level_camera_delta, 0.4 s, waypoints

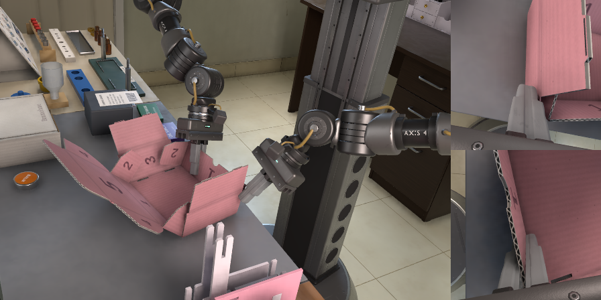R -4 648 938, -1 89 -45, -74 -31 -60, 3. L 105 606 793, -60 79 -11, -48 -24 84, 0. Base. Camera 668, 5 53 85, 99 -10 0

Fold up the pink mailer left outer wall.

R501503500500500499497 L547487509500500500500 B500500500
